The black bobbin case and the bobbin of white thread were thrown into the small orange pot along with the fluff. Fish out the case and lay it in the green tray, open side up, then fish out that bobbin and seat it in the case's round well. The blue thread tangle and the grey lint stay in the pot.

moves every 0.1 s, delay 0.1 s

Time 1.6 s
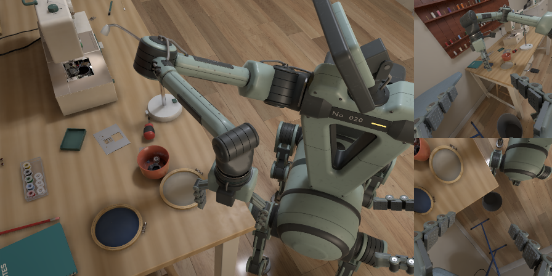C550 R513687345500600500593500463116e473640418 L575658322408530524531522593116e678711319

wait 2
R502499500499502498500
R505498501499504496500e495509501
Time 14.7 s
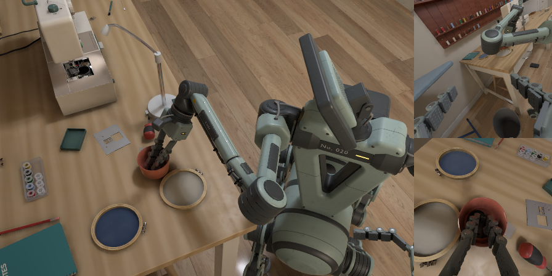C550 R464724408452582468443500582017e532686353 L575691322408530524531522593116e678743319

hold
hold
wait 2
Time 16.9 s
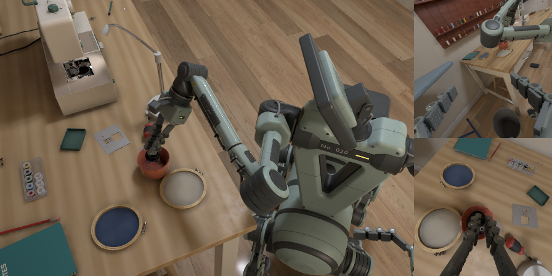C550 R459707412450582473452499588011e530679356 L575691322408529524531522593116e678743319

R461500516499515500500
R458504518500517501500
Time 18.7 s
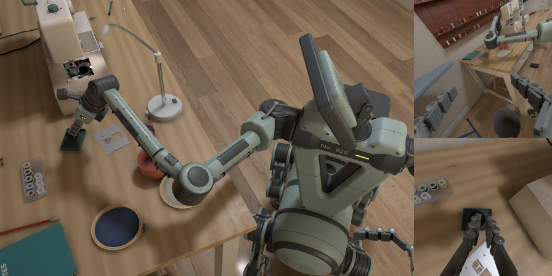C550 R401720436444582514524500597011e493696370 L575691322408530524531522593116e678743319

R500500500500500500497
R500500500500500500497
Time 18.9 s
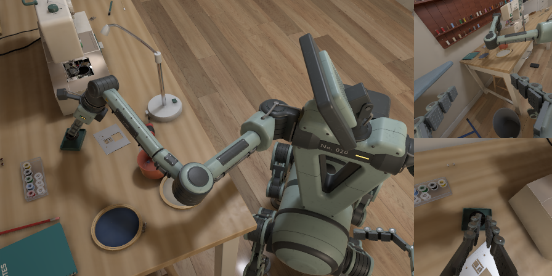C550 R401720436444582514524500597011e493696370 L575691322408530524531522593116e678743319

R500500500500500500497
R500500500500500500497
R500500500500500500497
R500503500500500500497
R499506500500500500497
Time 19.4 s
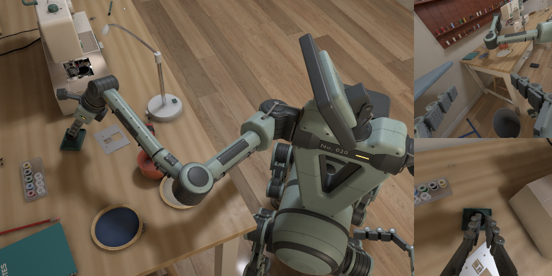C550 R401720436444582514524500597011e493696370 L575691322408530524531522593116e678743319

R498509500
R498511500
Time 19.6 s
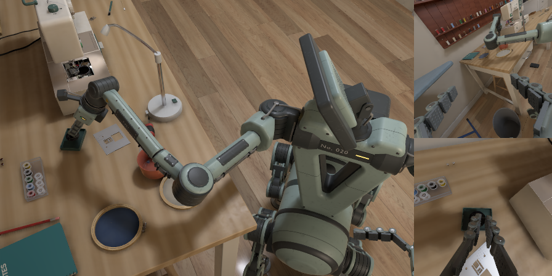C550 R401721436444582514524500597011e493697370 L575691322408530524531522593116e678743319

R499509500
R500505500500500500506
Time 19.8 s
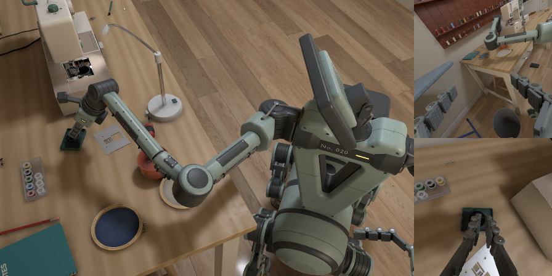C550 R400724436444582514524500597011e493699370 L575691322408530524531522593116e678743319

hold
R500501500
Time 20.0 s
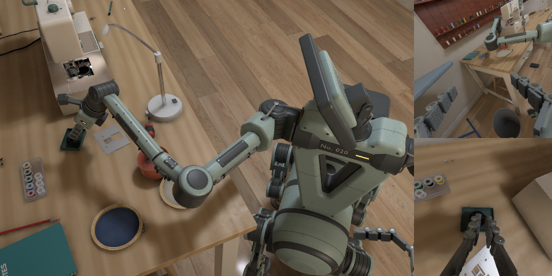C550 R400724436444582514524500597011e493699370 L575691322408530524531522593116e678743319

hold
hold
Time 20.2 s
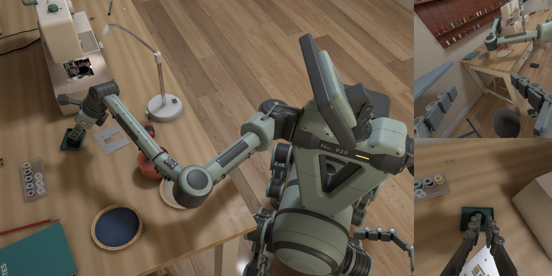C550 R400725436444582514524500597016e493699370 L575691322408530524531522593116e678743319

hold
hold
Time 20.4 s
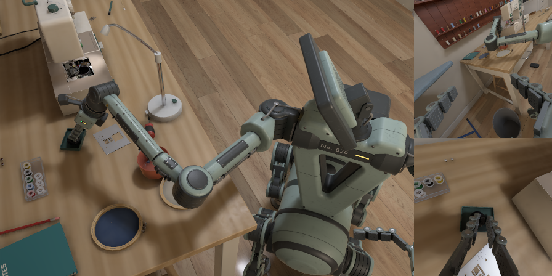C550 R400725436444582514524500597017e493699370 L575691322408530524531522593116e678743319

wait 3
R501497500
R502492500
R504482499
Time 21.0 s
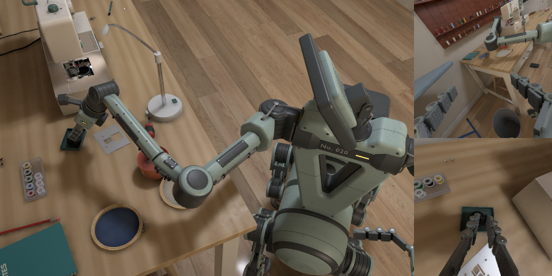C550 R401724436444582514524500597017e493698370 L575691322408530524531522593116e678743319

R508474497500501500500
R515471495498504499500
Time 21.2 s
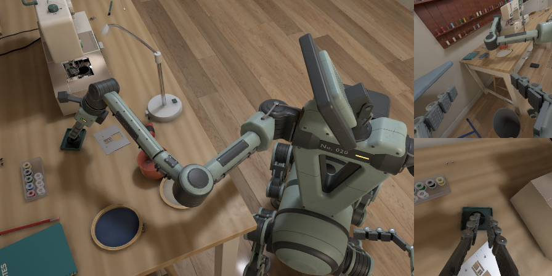C550 R402719436444582514524500597017e494695370 L575691322408530524531522593116e678743319

R522474492496509498510
R529483488494517496500
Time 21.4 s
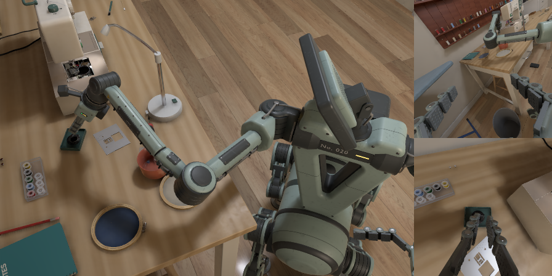C550 R407711434447583515531502595017e496692368 L575691322408530524531522593116e678743319

R536491484492524494500
R539496483491527493500
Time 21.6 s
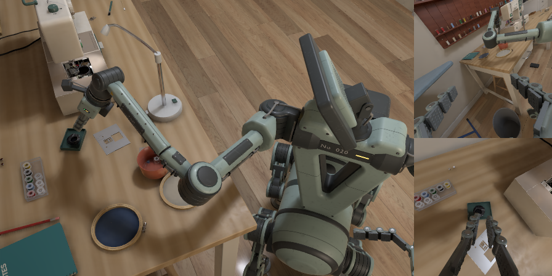C550 R413709431451585518543505590019e500692365 L575691322408530524531522593116e678743319

R540497483490528493500
R541498483490529492500
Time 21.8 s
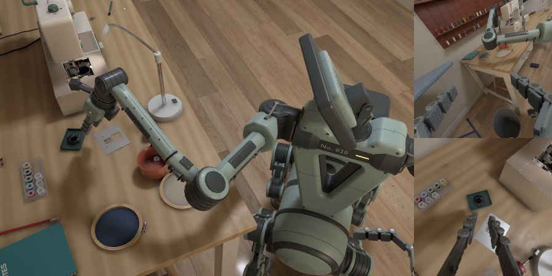C550 R422708427459589521561509579027e504693363 L575691322408530524531522593116e678743319

R541498483490529492500
R541499483489529492500e518487493
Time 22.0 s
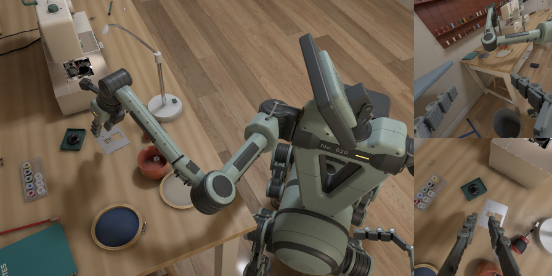C550 R431708423469592522577511563027e507693361 L575691322408530524531522593116e678743319

R541499483489529492500e527471494
R541498484490528492500e532465496
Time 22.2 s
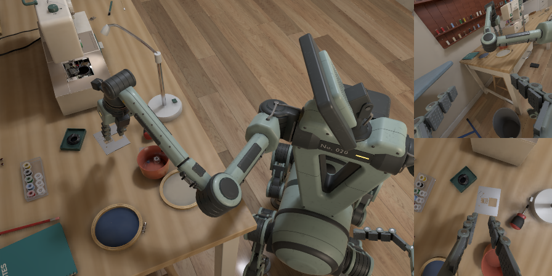C550 R440708420478596520589511544027e513687359 L575691322408530524531522593116e678743319

R540498484490528493500e532465499
R538498485490527493500e530468502
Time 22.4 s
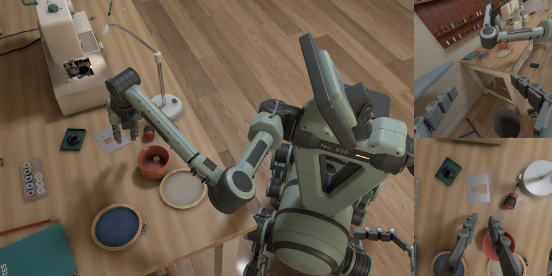C550 R451707415489598515598508518027e520680359 L575691322408530524531522593116e678743319

R536498486491525493500e526474503
R527499489494519494500e520480504
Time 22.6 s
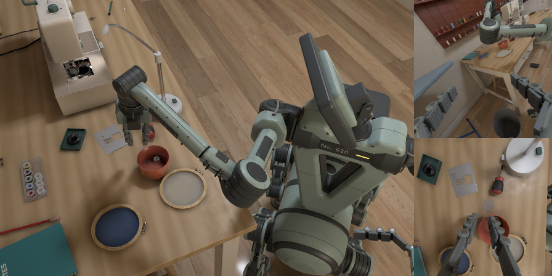C550 R459707412496599509600504498027e526674359 L575691322408530524531522593116e678743319

R517499493496512496500e511489502
R508500497
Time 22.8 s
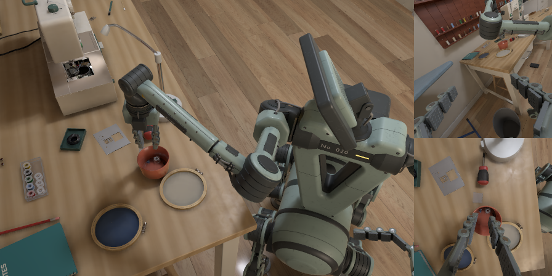C550 R463706410500600507599501488027e529671360 L575691322408530524531522593116e678743319

R502500499499501499500
hold
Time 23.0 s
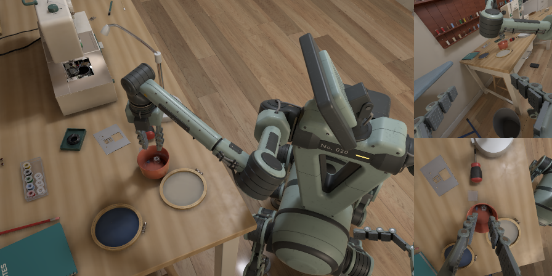C550 R464706410500600506599501487027e530671360 L575691322408530524531522593116e678743319

hold
hold
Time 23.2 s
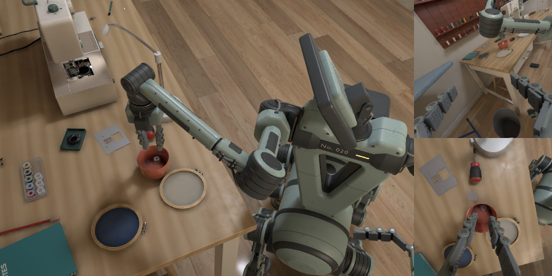C550 R464706410501600506599500487027e529671360 L575691322408530524531522593116e678743319

R500504500
R500510501500501500500
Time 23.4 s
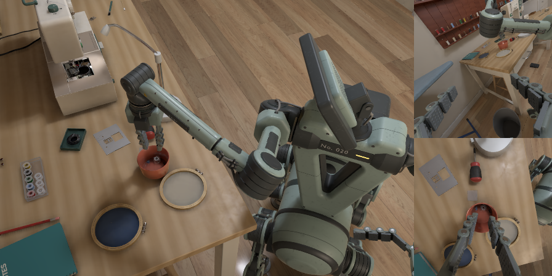C550 R464706410501600506599500487027e529671359 L575691322408530524531522593116e678743319

R500518501500502500500
R501523501500503500500
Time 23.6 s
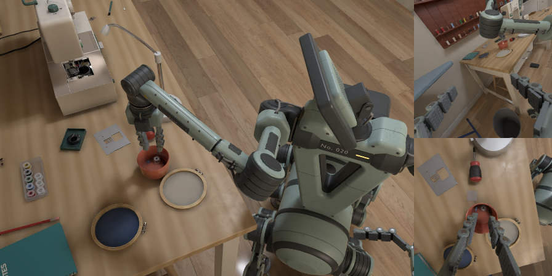C550 R464711410501600506599500485027e529673359 L575691322408530524531522593116e678743319

R501525501
R500524501500502500500
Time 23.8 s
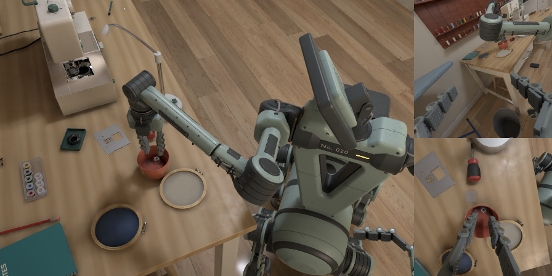C550 R464715411501600505599500484027e529676357 L575691322408530524531522593116e678743319

R500518501
R500512501500501500500
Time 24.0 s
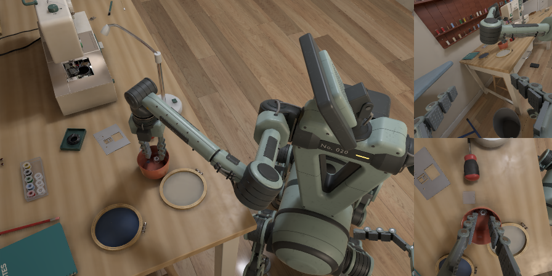C550 R464720411501600505598500482027e528679356 L575691322408530524531522593116e678743319

R500506500
hold
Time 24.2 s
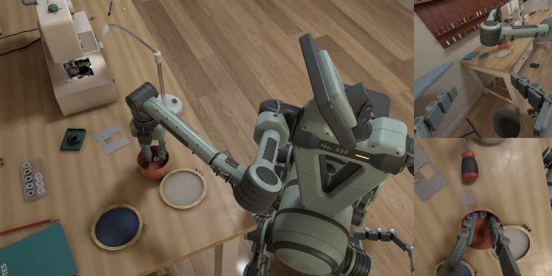C550 R464722411501600505598500482027e528680356 L575691322408530524531522593116e678743319

hold
hold
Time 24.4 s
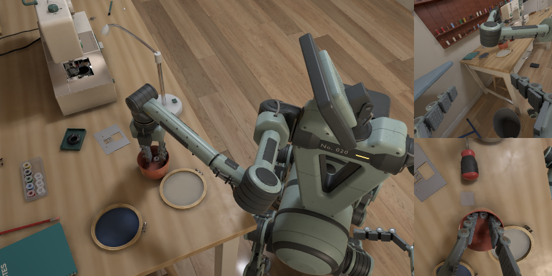C550 R464722411501600505598500482027e528680356 L575691322408530524531522593116e678743319

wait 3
R500503500
R500505500
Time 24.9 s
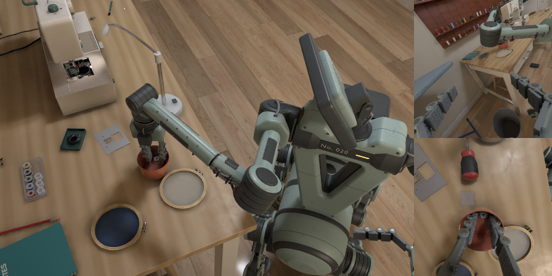C550 R464723411501600505598500482027e528680356 L575691322408530524531522593116e678743319

R500505500
R500503500
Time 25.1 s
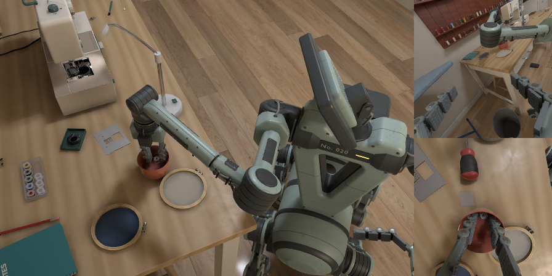C550 R464724411501600505598500482027e528680356 L575691322408530524531522593116e678743319

hold
hold
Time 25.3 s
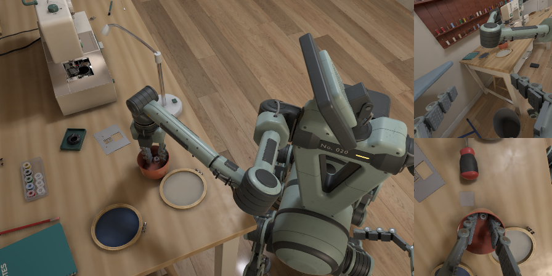C550 R464724411501600505598500482027e528681356 L575691322408530524531522593116e678743319

R500500500500500500489
hold
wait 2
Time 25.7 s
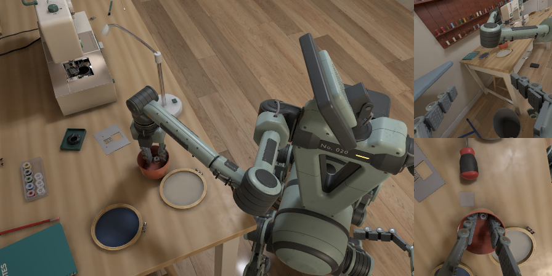C550 R464724411501600505598500482027e528681356 L575691322408530524531522593116e678743319

hold
hold
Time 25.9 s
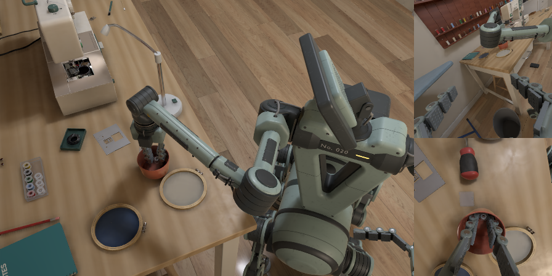C550 R464724411501600505598500482020e528681356 L575691322408530524531522593116e678743319

hold
R500500500500500500495
hold
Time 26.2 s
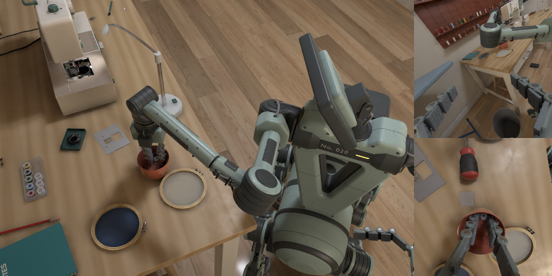C550 R464724411501600505598500482020e528681356 L575691322408530524531522593116e678743319

hold
R500496500
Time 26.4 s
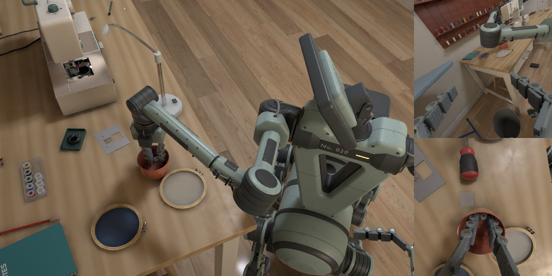C550 R464724411501600505598500482020e528681356 L575691322408530524531522593116e678743319

R500491499e502493502
R500481499e502488504
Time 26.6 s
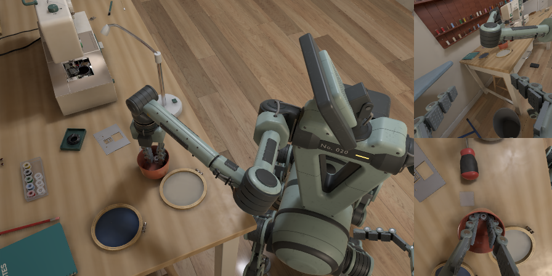C550 R464722411501600505598500482020e529679356 L575691322408530524531522593116e678743319

R499471499e501485506
R496466499501499500500e499484507
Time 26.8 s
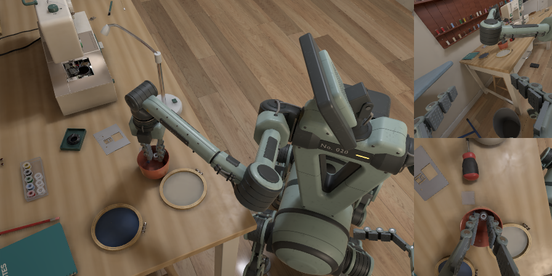C550 R464716410501600506598500482020e529676357 L575691322408530524531522593116e678743319

R492467500502496500500
R481478502504491501500
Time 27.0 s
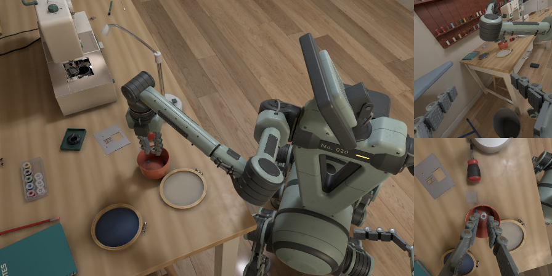C550 R462708410501600507599500485020e528672359 L575691322408530524531522593116e678743319

R469490506507485503500
R458500509510479504500
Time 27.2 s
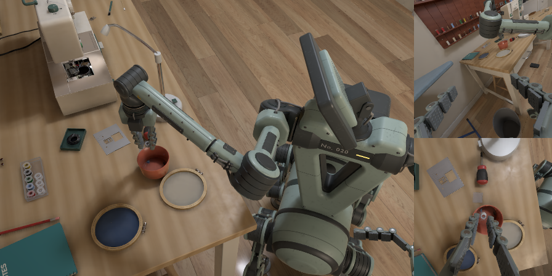C550 R455706412498599512600502496020e525672361 L575691322408530524531522593116e678743319

R452506511511475504500
R449508512511474504500e480504506
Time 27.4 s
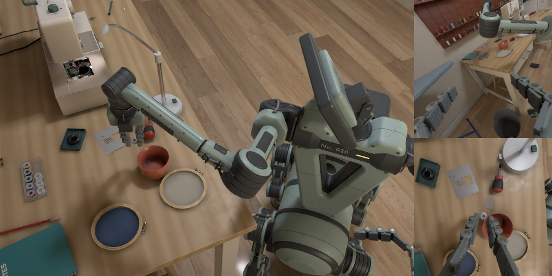C550 R445707414493598520599504514020e520673362 L575691322408530524531522593116e678743319

R450508512511475505500e482504506
R451508512511475505500e484506505
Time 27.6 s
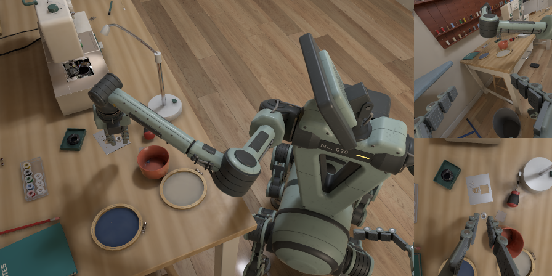C550 R434708417486596526594505533020e515673364 L575691322408530524531522593116e678743319

R452508511512475505500e484506505
R453508511511476505500
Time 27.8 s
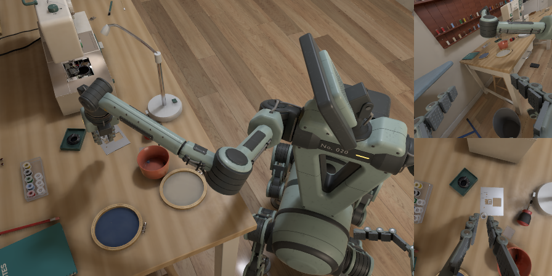C550 R421710420476592532584503554020e511674365 L575691322408530524531522593116e678743319

R457507511510478505500
R468506509508483504500
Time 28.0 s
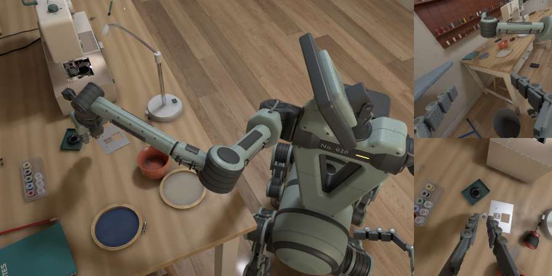C550 R414711422471590533576501564020e507675367 L575691322408530524531522593116e678743319

R480504505505489502500
R491502502502495501500
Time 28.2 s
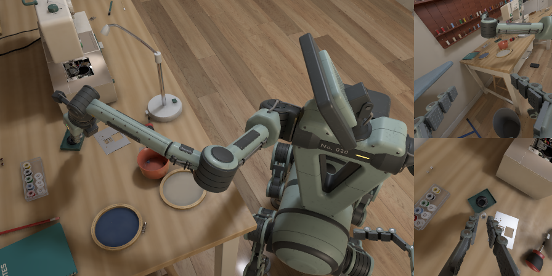C550 R409712423466588534571499571020e506676368 L575691322408530524531522593116e678743319

R497501500
R500500500500499501500
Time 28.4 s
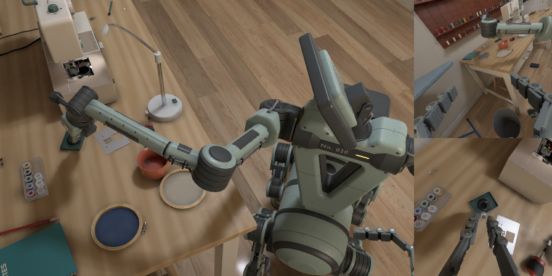C550 R408712423466587534570499572020e505676368 L575691322408530524531522593116e678743319

R500500500
hold
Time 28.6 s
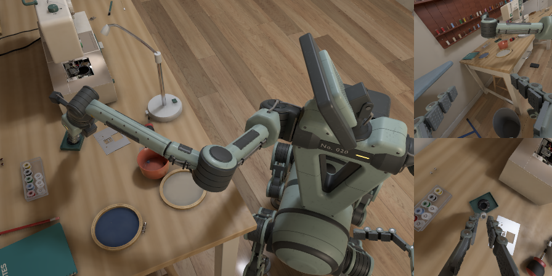C550 R408712423465587534569500572020e506676368 L575691322408530524531522593116e678743319

hold
hold
R497503503
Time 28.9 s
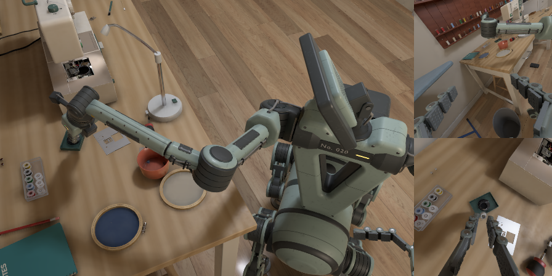C550 R408712423465587534569500572020e506676368 L575691322408530524531522593116e678743319

R494507506
R490512509
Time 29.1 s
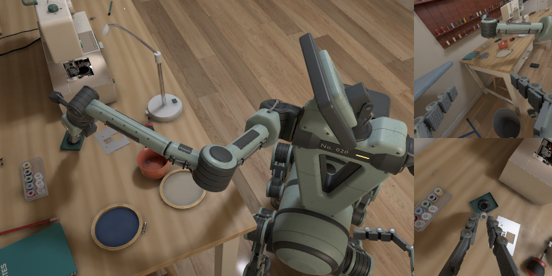C550 R408713424465587534569500572020e504676368 L575691322408530524531522593116e678743319

R488514511
R488515511
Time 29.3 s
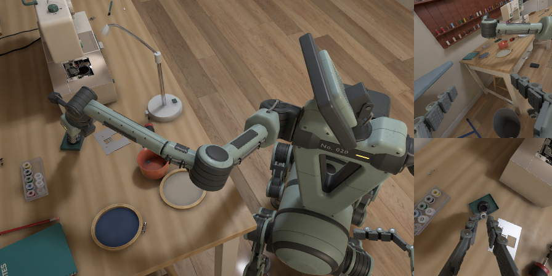C550 R405717427465587534569500572020e502678370 L575691322408530524531522593116e678743319

R490514510
R494511506
